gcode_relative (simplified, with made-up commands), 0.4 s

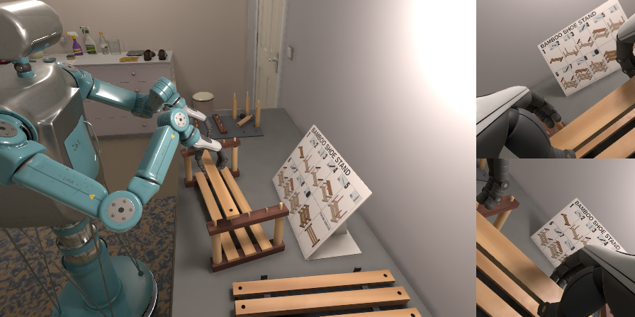R 538 -94 226, 0 0 -100, 99 15 0, 31, tips 15 24 124, 21 70 125, 5 70 125. L 515 76 243, 2 -17 -99, -99 -14 0, 46, tips 15 -16 124, 21 -77 125, 4 -78 125. Base. Camera 476 -856 767, 17 82 -55, 98 -20 0

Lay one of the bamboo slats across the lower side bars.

T1 G91 G1 X-0.1 Y-0.2 Z-7.9 A0.0 B0.0 C0.0 S16.8
T1 M100 (thumb) 1.3 0.4 -1.0
T2 G91 G1 X0.0 Y-0.3 Z-24.1 A0.0 B0.0 C0.0 S46.4
